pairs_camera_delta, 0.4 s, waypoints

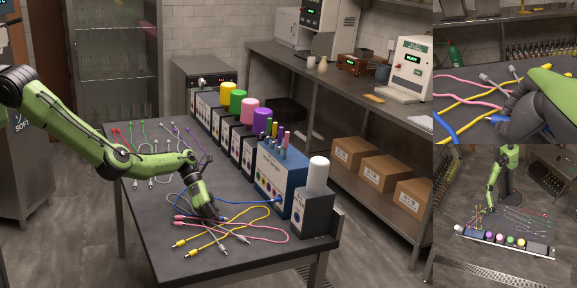R 6 245 1426, 56 77 30, -6 41 -91, 2, tips 15 35 124, 16 58 125, 6 44 65, -10 42 57. Base. Camera 845, 4 -90 -42

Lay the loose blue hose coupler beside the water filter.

position x=-23 y=-32 z=-15 rotation rx=-4.1 ry=+1.8 rz=-0.4 grip=-1 thumb thumb_x=+2 thumb_y=+19 thumb_z=-7 index index_x=+4 index_y=-18 index_z=-7 middle middle_x=+0 middle_y=+1 middle_z=-2 ring ring_x=+0 ring_y=+0 ring_z=+0 | base forward=+0 left=+0 turn_left=+0.0
